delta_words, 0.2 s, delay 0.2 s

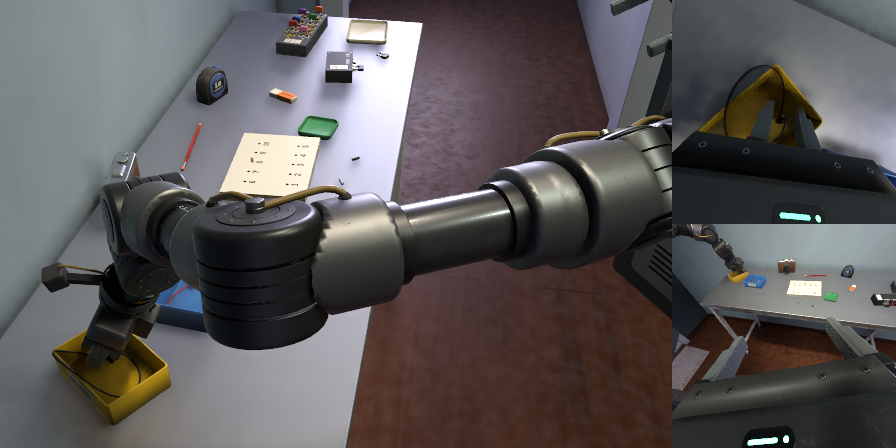R 459 421 1029, -90 42 -10, -17 -13 98, 110. L -306 702 631, -45 88 12, 11 -7 99, 28. Camera 729, 0 62 79, 100 0 0

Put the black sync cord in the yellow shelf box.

R right 0 L right 5 up 11 near 2
